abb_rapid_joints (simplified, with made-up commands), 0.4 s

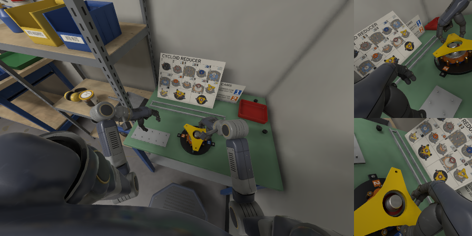R joints 0 14 -22 108 12 -84 -9, 447 -37 78, 0 0 -100, 82 57 0, 48, tips 16 13 124, 24 79 126, 6 73 125, -10 42 56, -22 41 51. L joints 44 9 -9 118 49 -104 -38, 388 238 127, 4 -25 -97, -86 48 -16, 64, tips 15 -7 124, 24 -86 126, 6 -86 125, -10 -40 66, -22 -39 60. Torso joints 631. Base. Head 16 54. Camera 103 21 643, 57 16 -81, 28 -96 0
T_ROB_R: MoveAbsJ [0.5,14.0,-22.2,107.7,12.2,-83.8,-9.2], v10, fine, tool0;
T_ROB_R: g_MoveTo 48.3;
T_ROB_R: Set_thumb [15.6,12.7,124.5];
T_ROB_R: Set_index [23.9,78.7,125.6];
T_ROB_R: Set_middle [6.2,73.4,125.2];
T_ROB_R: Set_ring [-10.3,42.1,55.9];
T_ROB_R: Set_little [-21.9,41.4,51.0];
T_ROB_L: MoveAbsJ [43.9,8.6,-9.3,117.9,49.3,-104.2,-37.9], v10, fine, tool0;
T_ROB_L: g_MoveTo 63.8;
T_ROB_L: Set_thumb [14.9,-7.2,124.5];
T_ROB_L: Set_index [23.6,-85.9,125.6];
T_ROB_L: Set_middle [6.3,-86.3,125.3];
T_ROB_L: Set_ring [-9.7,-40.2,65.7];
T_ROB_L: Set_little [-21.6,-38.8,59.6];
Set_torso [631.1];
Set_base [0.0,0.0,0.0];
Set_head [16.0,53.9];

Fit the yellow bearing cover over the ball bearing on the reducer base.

T_ROB_R: MoveAbsJ [0.3,13.7,-22.3,107.6,11.6,-83.4,-8.4], v10, fine, tool0;
T_ROB_R: g_MoveTo 33.7;
T_ROB_R: Set_thumb [16.8,33.9,121.3];
T_ROB_R: Set_index [22.8,67.6,124.3];
T_ROB_R: Set_middle [5.9,62.5,122.9];
T_ROB_R: Set_ring [-10.6,42.4,55.7];
T_ROB_R: Set_little [-21.5,41.4,50.9];
T_ROB_L: Set_thumb [14.9,-6.6,124.5];
T_ROB_L: Set_index [23.6,-86.0,125.7];
T_ROB_L: Set_middle [6.3,-85.9,125.3];
T_ROB_L: Set_ring [-9.8,-40.1,65.5];
T_ROB_L: Set_little [-21.4,-38.8,59.5];
Set_base [0.1,0.0,0.0];
